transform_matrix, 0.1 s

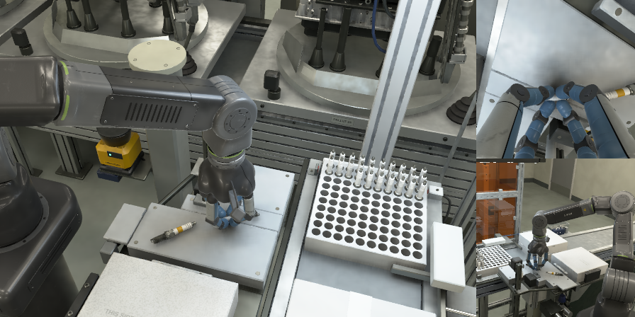R 115 -420 887, 0 0 -100, 30 95 0, 11, tips 0 -13 146, 12 -1 145, -1 13 145, -13 2 145. Camera -413 -591 1568, 69 20 -69, 28 -96 1
matrix: -0.955 0.298 -0.003 0.115 0.298 0.955 -0.002 -0.420 0.002 -0.003 -1.000 0.887; gripper: 0.011; thumb: 0.000 -0.013 0.146; index: 0.012 -0.001 0.145; middle: -0.001 0.013 0.145; ring: -0.013 0.002 0.145

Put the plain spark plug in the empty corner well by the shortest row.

matrix: -0.962 0.272 -0.003 0.115 0.272 0.962 -0.002 -0.423 0.002 -0.003 -1.000 0.895; gripper: 0.000; thumb: 0.000 -0.009 0.144; index: 0.008 0.001 0.143; middle: 0.000 0.010 0.143; ring: -0.007 -0.001 0.142
